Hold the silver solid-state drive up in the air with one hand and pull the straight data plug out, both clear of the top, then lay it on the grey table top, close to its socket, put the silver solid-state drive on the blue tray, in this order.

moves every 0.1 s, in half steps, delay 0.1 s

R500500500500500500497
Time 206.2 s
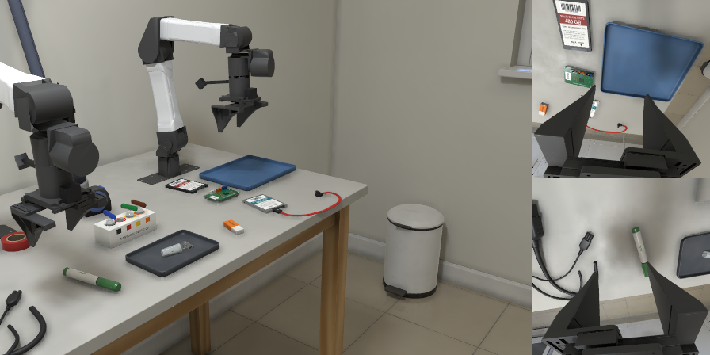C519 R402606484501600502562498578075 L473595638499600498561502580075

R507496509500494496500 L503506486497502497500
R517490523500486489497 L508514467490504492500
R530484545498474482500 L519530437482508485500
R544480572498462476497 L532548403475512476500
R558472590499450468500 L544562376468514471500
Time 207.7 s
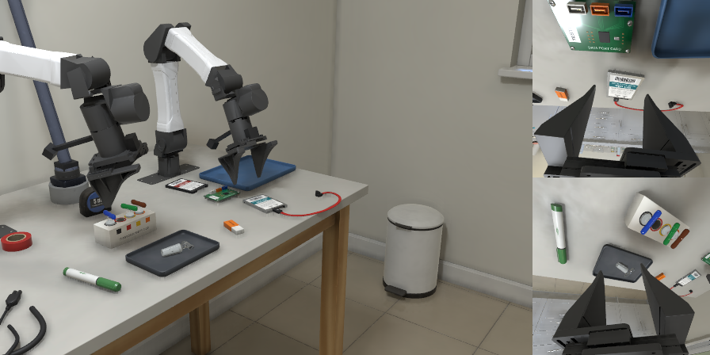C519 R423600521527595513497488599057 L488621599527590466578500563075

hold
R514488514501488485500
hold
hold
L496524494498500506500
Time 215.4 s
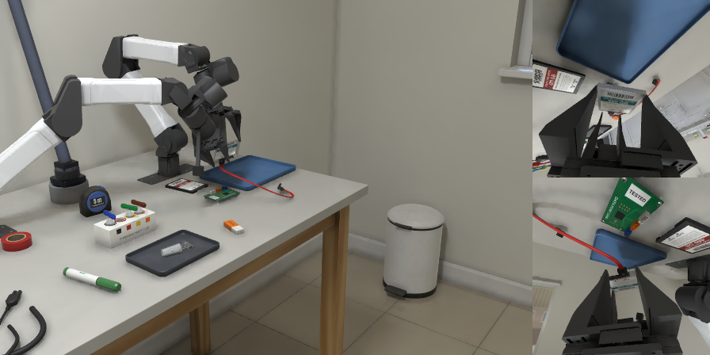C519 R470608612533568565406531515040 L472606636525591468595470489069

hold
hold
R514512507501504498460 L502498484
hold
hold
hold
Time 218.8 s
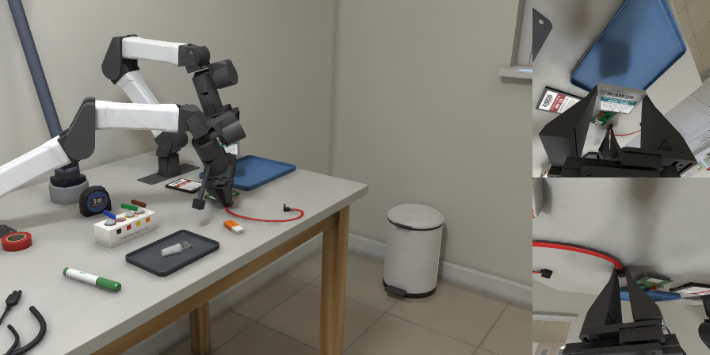C519 R476629587530582549405519526013 L471606650528596494596472493069

R497564501500496506500
hold
R498566499
R498564499498496506500
hold
hold
R500500500500500500500
hold
hold
hold
R500500500
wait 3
R500500500500500500521
hold
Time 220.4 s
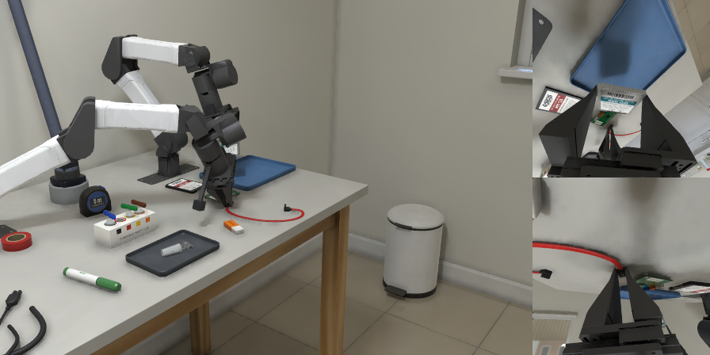C519 R476629587530581550405519526013 L471606650528596494596472493069

hold
R487506500
R487502500499498508500 L499500508504500500500
R487488500500496506500 L509508504495500502500
R485466499499496502500 L522516500485500507500
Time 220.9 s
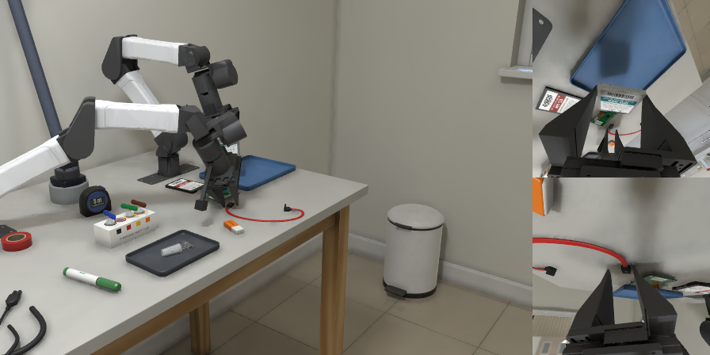C519 R477627587532580550406521526034 L471606650528596494596472493069

R478434496503498499500 L536528501472500513500
R459412489502498501500 L551536496460502517500
R439388479501498503500 L560540493449504517500
R430364476502498501500 L566542490444506518500
R422358475504498501500 L564540488442506517500
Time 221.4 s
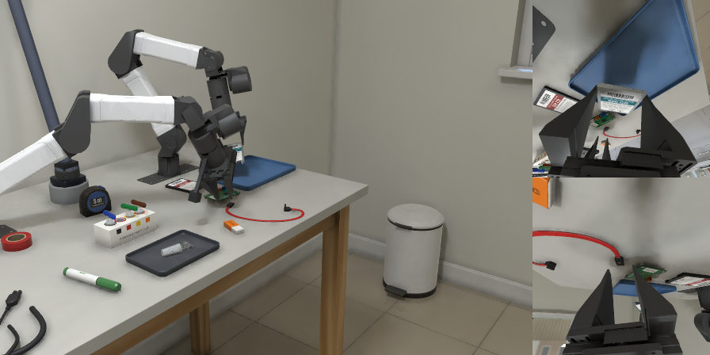C519 R473621585530581550405519526034 L474613654514598483599487505069

R418374474 L559542486443506515500
R424408476502496505500 L546556485451506512500
R433440479 L534566483461506507500
R451466484 L527564485473506498500
L523556485
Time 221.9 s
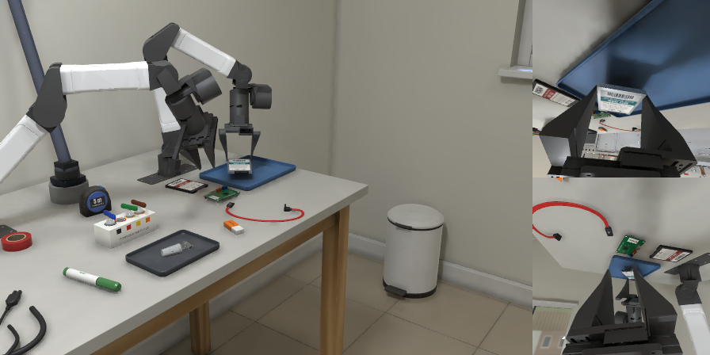C519 R463602582531580551406521526034 L480624654499591458600505508069

L515548489
L512538490
L514528492
hold
L507520498
